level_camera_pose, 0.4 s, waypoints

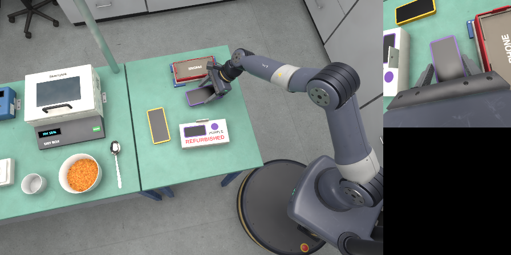R 48 944 483, -60 78 -19, -30 0 96, 72. Base. Camera 977, -1 94 33, 100 1 0
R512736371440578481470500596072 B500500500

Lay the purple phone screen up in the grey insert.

R508722382440578484475501597064
